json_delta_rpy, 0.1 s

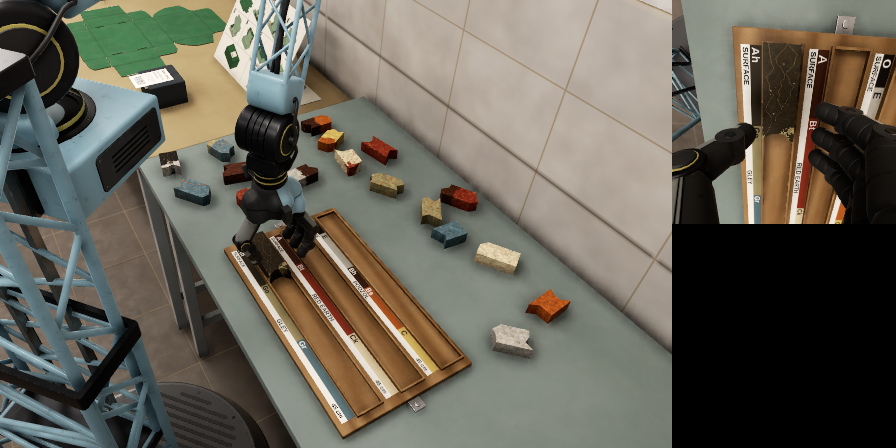R 290 -238 84, 2 -1 -100, 78 -63 2, 62, tips 0 -44 176, 30 42 178, 0 42 178, -30 42 178. Base. Camera -418 -575 889, 70 21 -69, 33 -94 4

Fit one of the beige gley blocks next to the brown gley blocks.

{"arm": {"position": {"x": 17.9, "y": -6.7, "z": 1.0}, "rotation": {"roll": 0.0, "pitch": -0.1, "yaw": 1.6}, "grip": 0.42}}
